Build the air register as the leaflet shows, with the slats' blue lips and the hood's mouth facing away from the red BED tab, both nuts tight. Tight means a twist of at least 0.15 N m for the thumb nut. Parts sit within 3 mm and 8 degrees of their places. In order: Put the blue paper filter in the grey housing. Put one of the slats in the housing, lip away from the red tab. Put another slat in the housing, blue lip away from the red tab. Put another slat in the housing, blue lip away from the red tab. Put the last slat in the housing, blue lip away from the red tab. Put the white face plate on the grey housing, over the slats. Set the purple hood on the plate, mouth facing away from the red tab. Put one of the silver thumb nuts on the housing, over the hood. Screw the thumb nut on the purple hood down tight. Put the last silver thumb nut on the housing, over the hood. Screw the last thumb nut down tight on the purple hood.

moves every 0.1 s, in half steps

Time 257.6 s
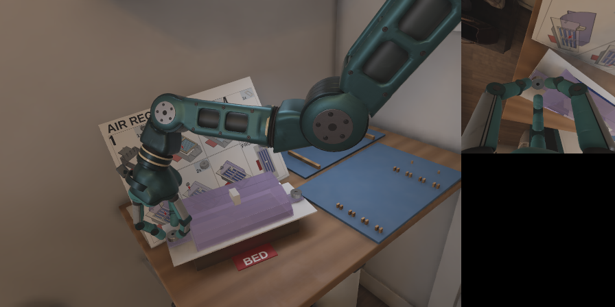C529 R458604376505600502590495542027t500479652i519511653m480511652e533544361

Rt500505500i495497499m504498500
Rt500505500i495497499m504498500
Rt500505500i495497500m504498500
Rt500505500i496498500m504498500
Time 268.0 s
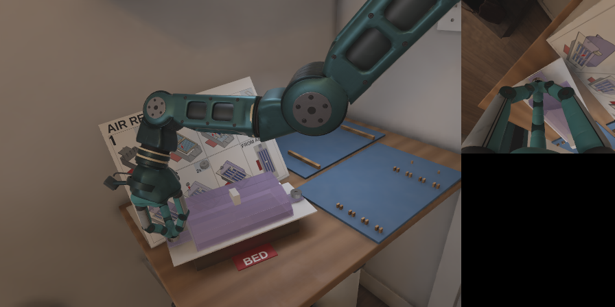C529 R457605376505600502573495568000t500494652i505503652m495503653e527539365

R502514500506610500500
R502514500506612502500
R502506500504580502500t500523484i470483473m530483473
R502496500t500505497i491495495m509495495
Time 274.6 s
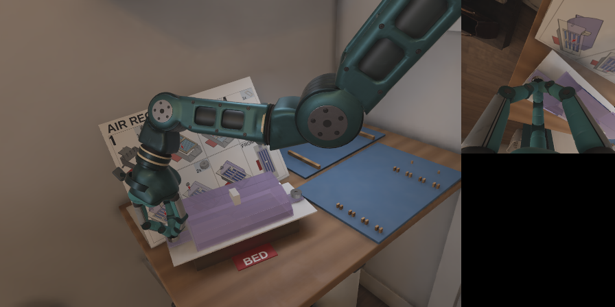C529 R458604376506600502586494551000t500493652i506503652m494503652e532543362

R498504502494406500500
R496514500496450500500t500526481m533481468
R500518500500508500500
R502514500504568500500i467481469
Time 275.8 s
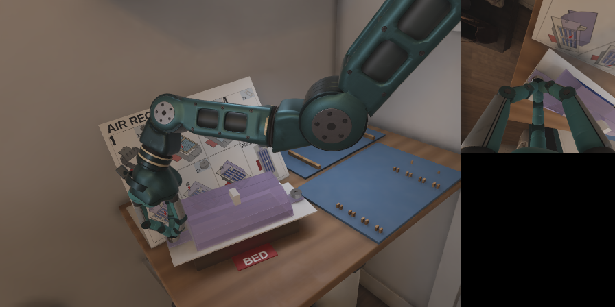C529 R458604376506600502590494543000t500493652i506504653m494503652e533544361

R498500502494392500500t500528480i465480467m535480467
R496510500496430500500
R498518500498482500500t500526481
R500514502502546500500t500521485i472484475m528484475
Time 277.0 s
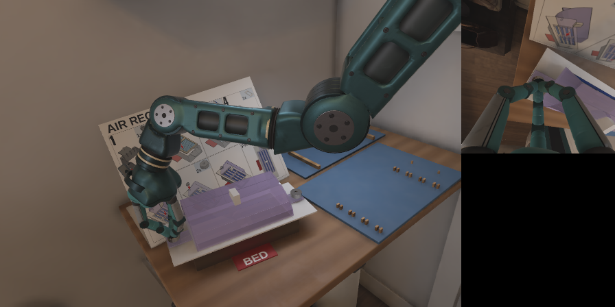C529 R457604375506600502589494545000t500493652i506503653m494503652e533544360

R500498504494386500500t500528480i465480466m535480466
R498504502494414502500i466480468m534480468
R498516500498460500500t500526481
R500518500502522500500t500523484i469482472m530482472
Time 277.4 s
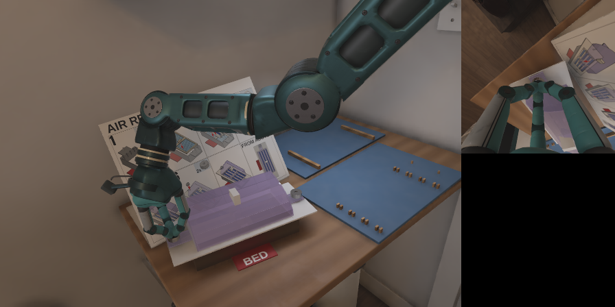C529 R457605376505600502558495581000t500494651i505503652m495503652e525538366

R500514500506578500500t500517489i477486481m524486481
R500514500506608500500t500519487i474485478m526485478
R502514500506612502500t500525481i467481468m533481468
R500508500504590502500t500524483i469482471m531482471
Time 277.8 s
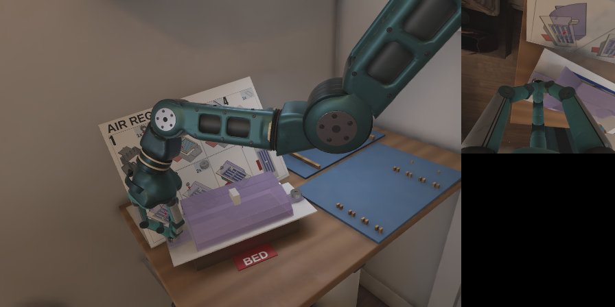C529 R457605376505600502598494521000t500494651i505503652m495503652e533544360

R500498500502548502500t500512491i482490485m518489485
R500492500500496500500t500501502i499499501m502499501
R500492500498440500500
R500496502496404500500
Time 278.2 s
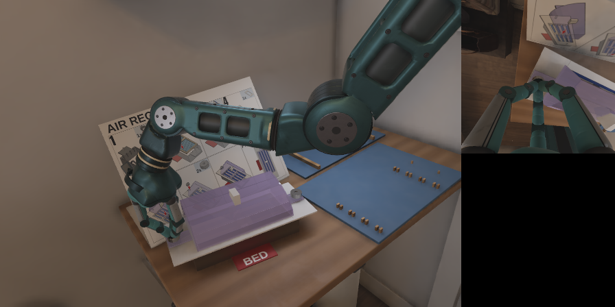C529 R457604375506600502596494529000t500492653i507504654m493504654e534545360

R500498504494388500500t500505497i492495495m508495495
R498502502494398500500t500505497i493496496m507496496
R496512500496442500500i493496496
R498518500500496500500t500506498i493496496m507496496
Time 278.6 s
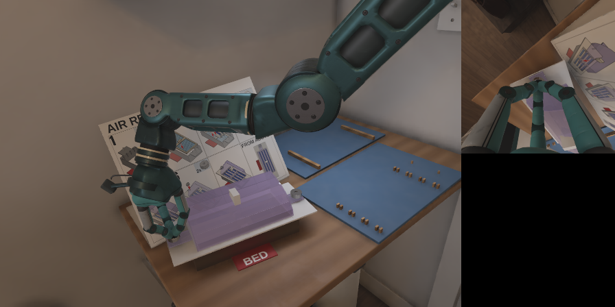C529 R457605376505600502557496582000t500492653i506504653m493504654e525538366

R502518500504556500500t500512494i485491491m516491490
R502518500506598500500t500522486i472484478m528484477
R502518502506612500500t500530478i463479465m537479465
R502514502506606500500t500529479i464479466m536479466
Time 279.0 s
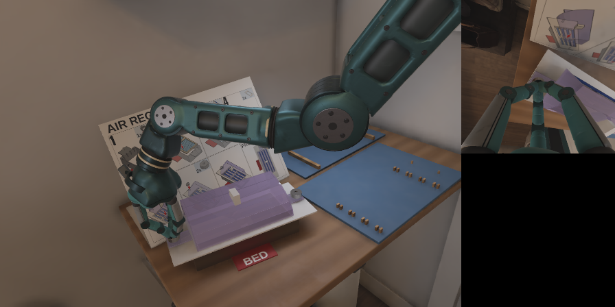C529 R457605376505600502596494528000t500494652i505503653m495503653e533544361

R502504500504566502500t500520486i473485477m527484477
R502496500502518502500t500502500i499499500m502499500
R500494500500462500500t500509495i486492491m514492491
R500494502496416498500t500520487i474485479m526485479
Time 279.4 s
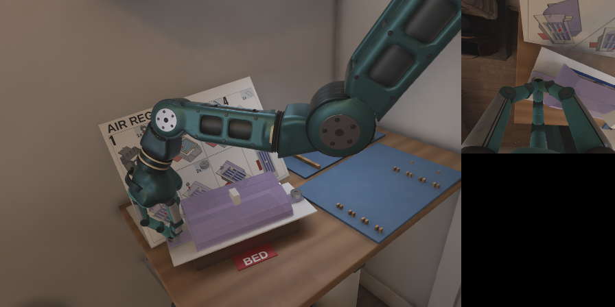C529 R457604375506600502595494530000t500493653i506504653m494504653e535546359

R500496502494394498500t500530479i464479465m536479465
R498500502494388500500t500529479
R496508502496422500500
R498518500
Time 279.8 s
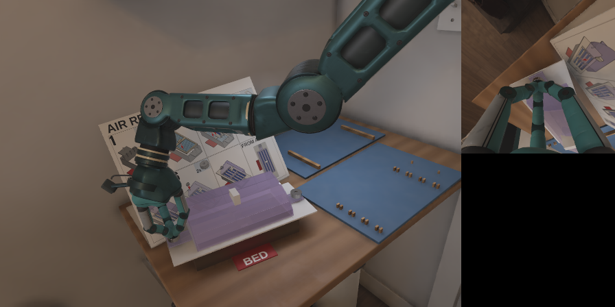C529 R457605376505600502557495582000t500494652i505503652m495503653e526538365

R500516500502534500500t500526481i466481468m533481468
R502516500504586502500t500528480i465480467m535480466
R502516500506610502500
R502516500506612500500
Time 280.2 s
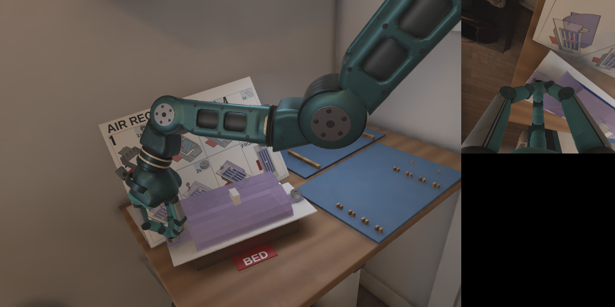C529 R457605376505600502590495544000t500494652i505503652m495503653e532543361

R500514500504584502500m535480467
R500514500502540502500
hold
hold
hold
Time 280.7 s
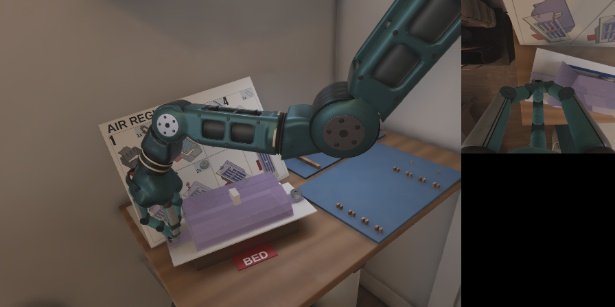C529 R457605376505600501600495508000t500494652i505503652m495503652e535546358

R500504500t500527481i466480468m534480468
R502494500500498498500t500502500i488493493m512493493
R502492500498460498500t500505497i492495495m508495495
R500494500496418500500t500516490i478488484m522487484
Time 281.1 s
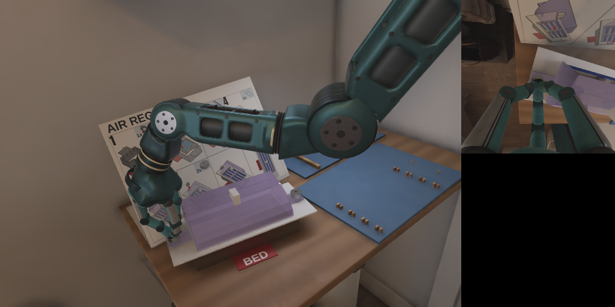C529 R457604375506600501598494521000t500492653i506503653m494503653e535545359

R500498502494394500500t500527481i467481470m533481470
R500500502494388500500t500529479i464479465m536479465
R496506502496422500500i465480466m535480466
R496516500t500528480
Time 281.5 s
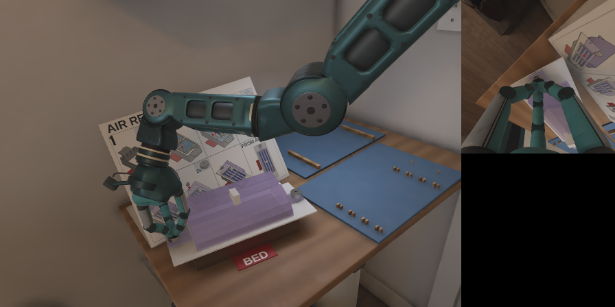C529 R458604376505600502563495577000t500494652i505503653m495503653e526538365

R500516500502534500500t500524484i469482473m531482473
R502514500506588502500t500522486i472484477m528484476
R502514500506610502500t500528480i465480467m535480466
R502514500506612500500
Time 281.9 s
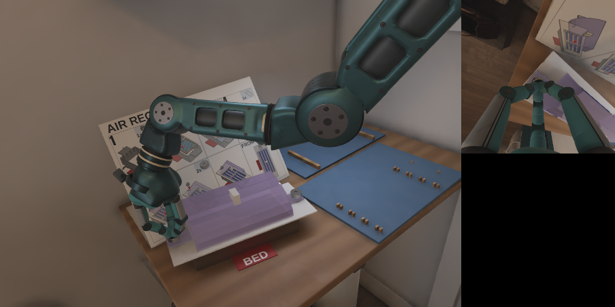C529 R457605376505600502590495542000t500494652i505503652m495503653e532544361

R500508500504582502500t500524483i469482472m531482472
R500496500502538502500t500509494i487492490m513492490
R500492500500484500500t500499500i498499499m502499499
R498494502498432500500t500511494i484491489m517490489
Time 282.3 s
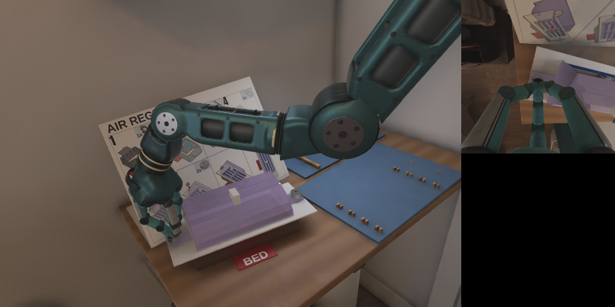C529 R458604375506600502599494515000t500493652i506504653m494504653e535546359

R500498502496400498500t500522486i471483476m529483476
R500498502494386498500t500529480i465480466m536479466
R498502502494404500500i465480467
R496514500496452502500t500527481m535480467
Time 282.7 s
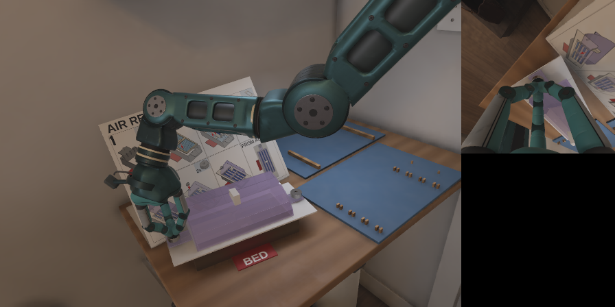C529 R458604376506600502568494573000t500494652i505503652m495503653e527539365

R498520500500510500500t500522485i471483474m529483474
R502514500504568500500t500521486i472484476m528484476
R502514500506602500500t500527481i466480468m535480467
R502514500506612502500
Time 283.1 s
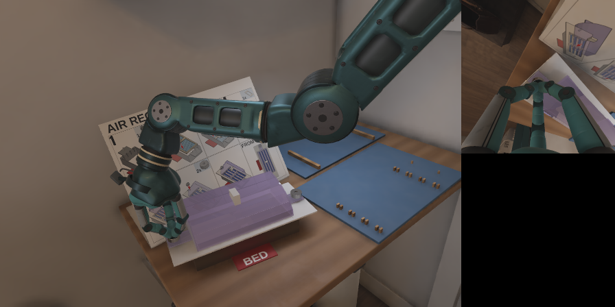C529 R457605376506600502586494550000t500494652i505503652m495503652e531543362

R500510500506598502500t500526482i467481469m533481469
R500500500504556502500t500516489i478487481m523487481
R500494500502506500500t500502501i498499500m501499500
R498492502498452500500t500503498i494496496m507496496
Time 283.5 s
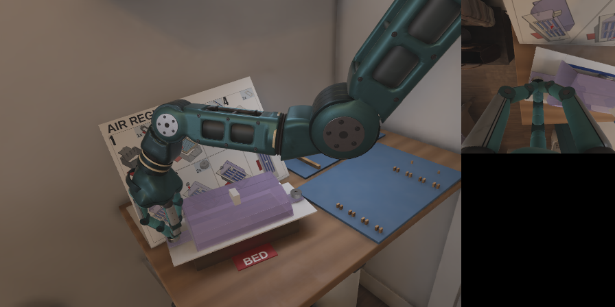C529 R458605375505600501599494509000t500493652i506503652m494503653e535546358

R498494502496412500500t500513492i481489487m519489487
R500498502494392498500t500524483i469482473m532482473
R500500502494392500500t500526482i467481470m534481469
R498508502496430502500t500519488i474485479m526485479
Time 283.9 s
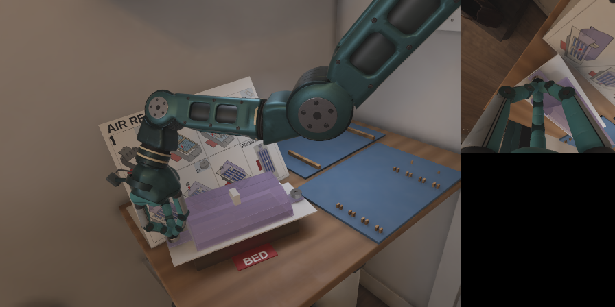C529 R458604376505600502567495574000t500494651i505503652m495503653e528540365

R498518500498482500500t500512493i482490487m519489487
R500516500502546500500t500506496i490494493m510494493
R502514500506594500500t500501499i497498498m504498497
R502514500506612500500t500501499
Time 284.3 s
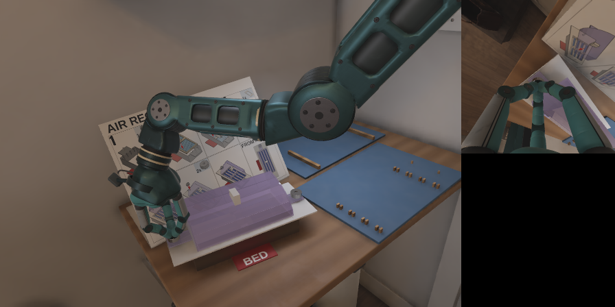C529 R457605376505600502582495557000t500492652i506503652m494503652e530542363

R500514500506608500500t500509495i488493492m513493492
R500504500504574502500t500506497i491495494m510494494
R502494500t500498501i502501501m500500501
R500492500500472500500t500502501m501499500
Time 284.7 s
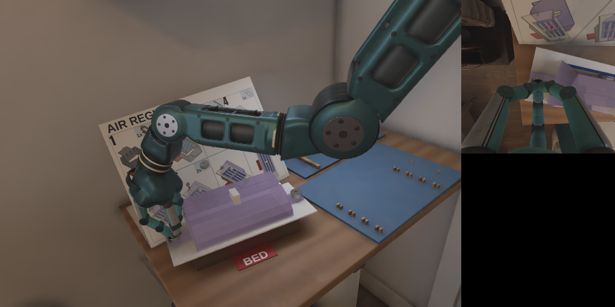C529 R458605376505600501600494508000t500492651i506504652m494504652e535546358

R498494500498422500500m502499500
R500496502494396500500t500502500i499500499m501499499
R500498502494386498500t500511493i484491489m517490489
R498506502494414500500t500522485i471483477m529483476
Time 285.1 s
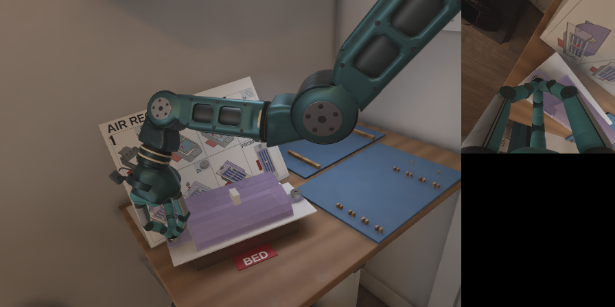C529 R458604376506600502578494562000t500492653i508505653m493504653e529541364

R496516500496460500500t500528479i465480468m536479466
R500518500502522500500t500526480i467481469m534480467
R500514502506578502500t500526481
R502514502506608502500i467481470
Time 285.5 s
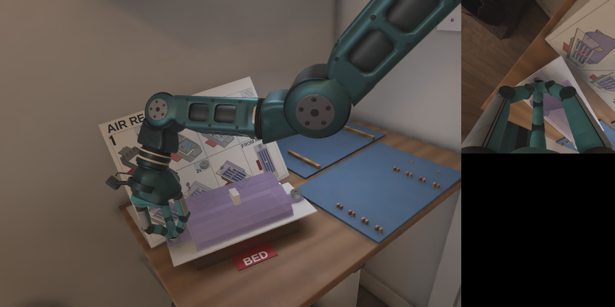C529 R457605376505600502577495564000t500494651i505503651m495503652e529541363

R500514500506614500500m534480468
R498508500506590502500t500524483i469482472m532482471
R498498500504546502500t500513492i482489486m519489485
R498492502502494500500t500502501i498499501m501499500
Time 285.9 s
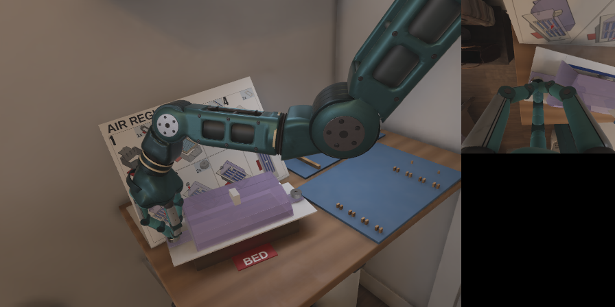C529 R458605375505600501599494509000t500494651i505503651m495503652e535546358

R498492502498442500500t500506496i490494494m511494493
R500496500494406500500t500518489i477487482m524486481
R500498502494388500500t500528479i466480467m536479466
R498500502494398500500i467481468m535480467
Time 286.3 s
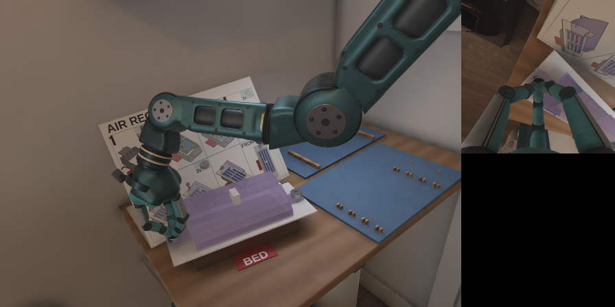C529 R458604376506600502577494564000t500494651i505503652m495503652e530542363

R496512502496440500500t500527481i467481469
R498518500500496500500t500523484i471483474m530483473
R502512500504558500500t500519488i475486480m526485479
R502514500506598502500t500526481i467481469m534480468
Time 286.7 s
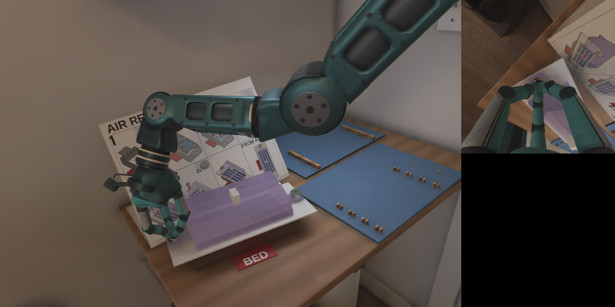C529 R457605376505600502565495576000t500494651i505503651m495503652e528540364

R502514500506612502500
R500512500506604500500
R498512500504566502500
R498512500502526502500
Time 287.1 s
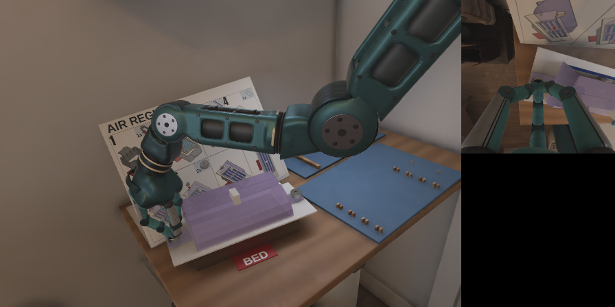C529 R457605376505600501599495509000t500494651i505503651m495503652e535546358

hold
hold
hold
R500502500t500523484i470483473m531482472
R500494500502494500500t500500501i498499500m505497497
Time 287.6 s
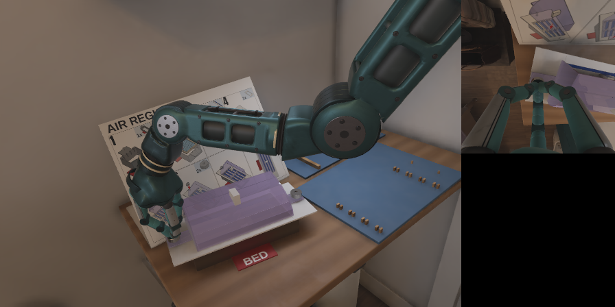C529 R458605375505600501600495507000t500494651i505503651m495503652e535546358

R500492500498458498500t500502499i495497498
R500494502496416498500t500513492i482489487m519489486
R500496502494392500500t500525483i469482473m532482473
R500500502494388500500t500527481i466481468m535480468
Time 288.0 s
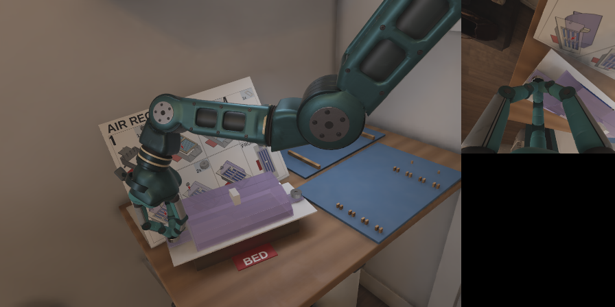C529 R458604375506600502582494557000t500493651i506503652m494503652e531543362

R496508502496422500500
R496516500498472500500
R500516500502534500500t500522485i472484475m529483474
R502514500504588502500t500525481i468481469m533481468
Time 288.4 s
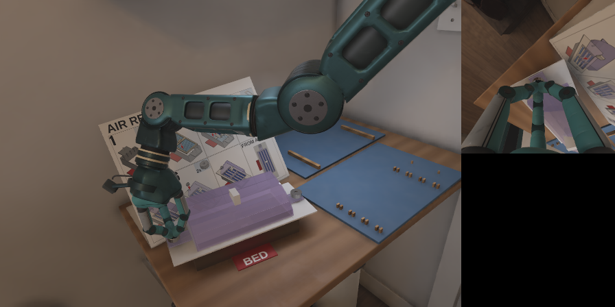C529 R457605376505600502567495574000t500494651i505503652m495503652e527539365

R502514500506610502500t500526481
R502514500506612500500
R500506500504584502500t500522485i471483475m530483474
R500496500502538502500t500507496i489493492m512493492
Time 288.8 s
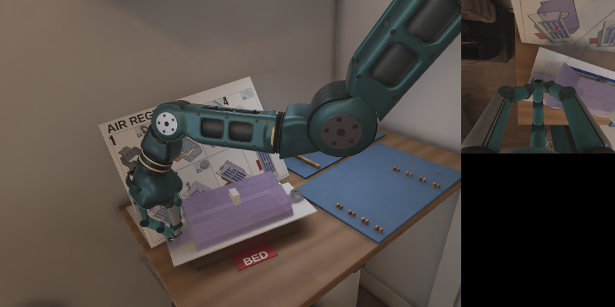C529 R458605375505600501599495511000t500494651i505503652m495503652e535546358

R500492500500482500500t500500502i500500501m500500501
R500494502498432498500t500509495i487492491m514492491
R500496502496400498500t500520487i474485479m527485478
R498498502494388500500t500528479i465480467m535480466
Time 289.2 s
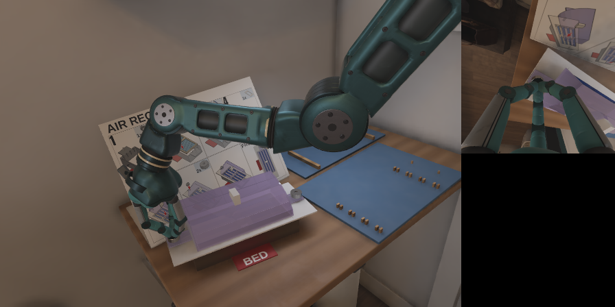C529 R458604375506600502592493539000t500493652i506504652m494504653e532543362

R496504502494406500500m535480467
R498514502496450500500t500526481m534480468
R500518500500508502500t500524483i469482472m532482471
R502514500504568502500t500523484i469482473m531482472
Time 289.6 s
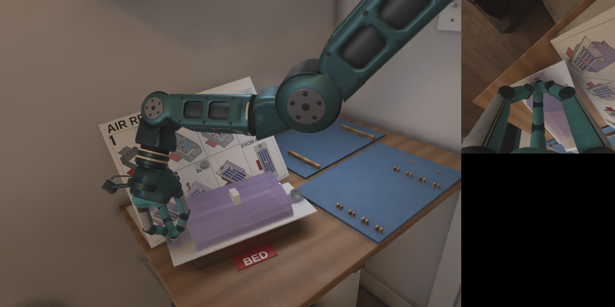C529 R457605376505600502563496578000t500494651i505503652m495503652e527539365

R502514500506604500500t500526481i467481469m534480468
R502514500506612500500
R500510500506598502500t500525482i468481470m533481469
R500500500504558502500t500515489i478487482m522487482
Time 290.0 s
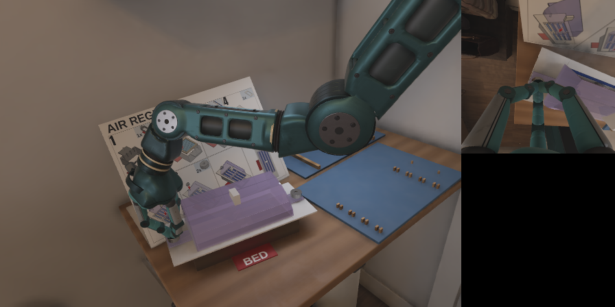C529 R458605376505600501599494515000t500494651i505503652m495503652e535545359

R500494500502506500500t500501502i498499501m501499501
R498492500498450498500t500505498i492495495m509495495
R498494502496410500500t500516490i478488483m522487483
R500498502494390500500t500528480i465480468m535480467
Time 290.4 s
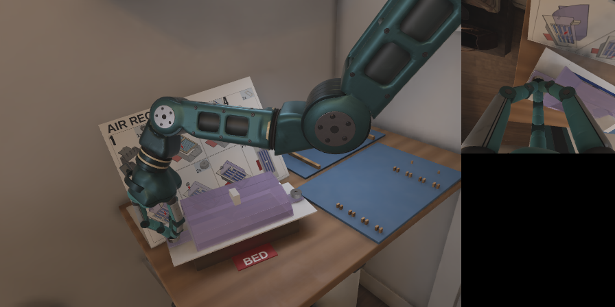C529 R458604375506600502591494541000t500493652i506503652m494503653e533544361

R500500502494392500500t500528479i465480467m536479466
R496508502496432500500t500528481m535480467
R498518500498484500500
R502516500502546500500t500522485i471484476m529483475
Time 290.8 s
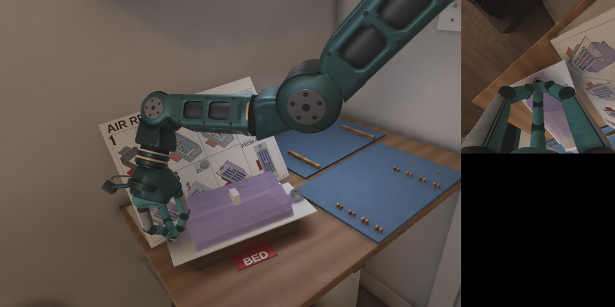C529 R457605376505600502559495581000t500494651i505503652m495503652e526538365

R502514500506594500500t500527480i466481468m534480467
R502516500506612500500t500527481m535480467
R502514500506608502500
R502506500504574502500t500521485i472484475m529484475
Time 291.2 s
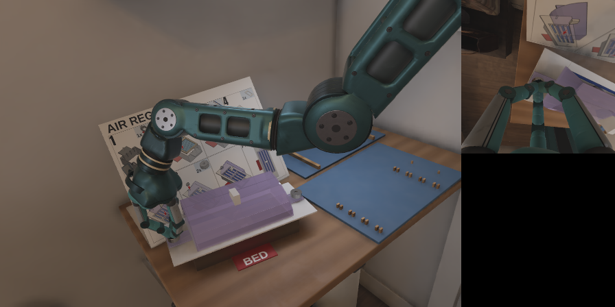C529 R457605376505600502598494520000t500494652i505503652m495503652e534545359

R500496500t500502500i497498499m503498499
R500492500500472500500t500501499i496498498m504498498
R500494500498422498500t500513493i482490488m518490487
R500498502496396498500t500524484i470483474m531482473
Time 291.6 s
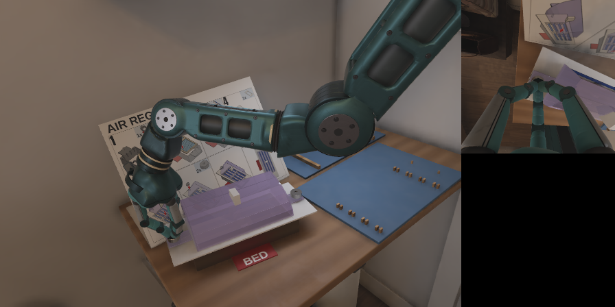C529 R458605375506600502597494525000t500492653i507504653m493504653e534545360

R500498502494386500500t500528480i465480467m535480466
R498504502494412500500m535480467
R496516502496460500500
R498518502500522500500t500526481i467481468m534481468
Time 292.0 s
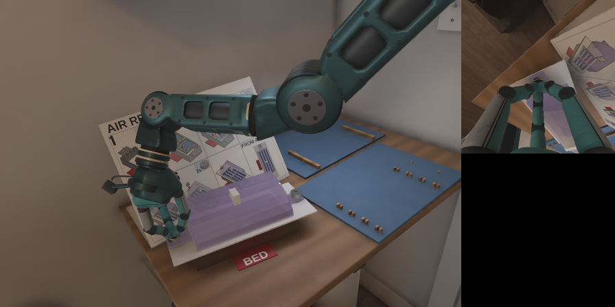C529 R457605376505600502558495581000t500494651i505503652m495503652e526538366

R502514500506578502500
R502514500508608500500
R500514500506614500500
R500510500504590502500t500524483i469482472m532482471
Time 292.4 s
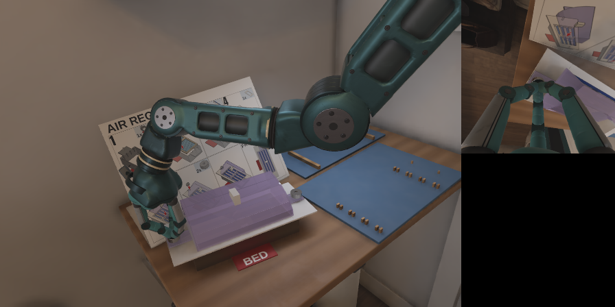C529 R457605375506600502596494527000t500494651i505503652m495503652e533544360

R500498500504548502500t500513491i482489485m519489485
R500494500502496500500t500502501i498499500m501499500
R498494502498440500500t500507496i488493493m512493493
R500496502494404500500t500518489i475486481m525486481
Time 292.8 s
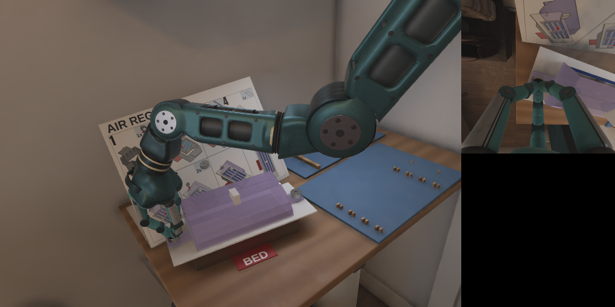C529 R458605375506600502596493527000t500493653i506504653m493504653e534545359

R500496502494390500500t500528479i465480466m536479466
R498500502494398500500
R496512502496440500500t500527481i466480468
R498520500500496500500m534480467
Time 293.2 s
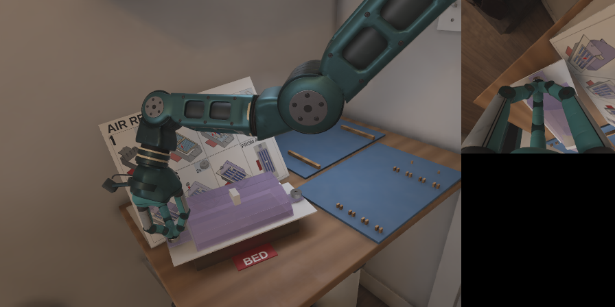C529 R457605376505600502560495580000t500494651i505503652m495503652e526538366

R502514500504558500500t500525483i468482471m532481470
R502516500506598502500t500527481i466481468m534480467
R502516500506612502500
R502514500506604502500
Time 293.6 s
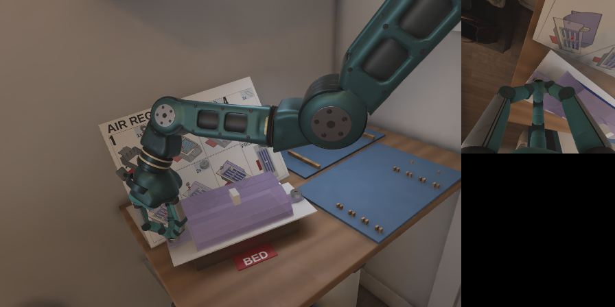C529 R457605376505600502594495534000t500494651i505503652m495503652e533544360

R500514500504566502500
hold
hold
R500514500500502498500
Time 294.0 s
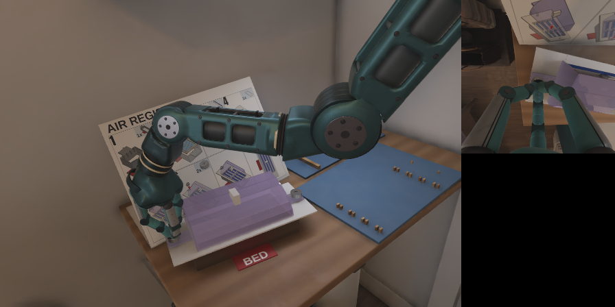C529 R457605375504600502600495507000t500494651i505503652m495503652e535546358

hold
hold
R500504500500500500500t500524483i469482472m531482472
R500494502500490500500t500500501i498499500m502499500
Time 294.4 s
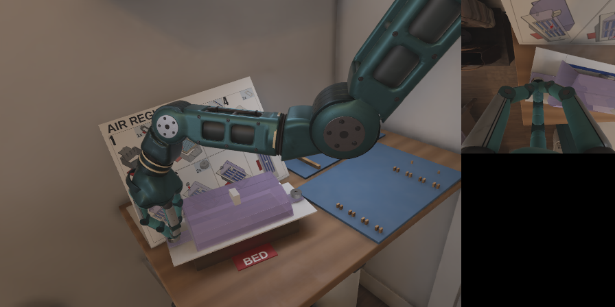C529 R457605375505600501600495508000t500494651i505503652m495503652e535546358

R500492502498452498500t500503498i493496496m507496496
R500494502496410498500t500515491i480488485m521488485
R500498502494390500500t500526482i467481470m533481470
R498500502494388500500t500528480i465480467m535480466
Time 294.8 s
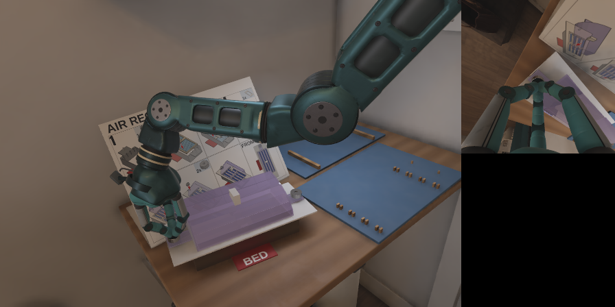C529 R458605376506600502574494567000t500494652i505503652m495503653e530542363

R498508500496426500500
R498518500498478502500
R500516500502540500500t500522485i471483474m530483474
R500514500506590500500t500516490i478487483m523487482
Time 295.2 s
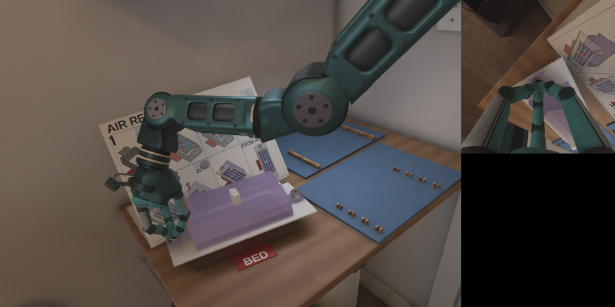C529 R457605376505600502573495568000t500494651i505503652m495503652e527539365

R500516500506612500500t500509494i486492490m515491489
R500514500506610502500t500504497i492496495m508495494
R500506500504578502500t500502498i495497496m505497496
R500496500502534502500t500497501i502501501m497501501
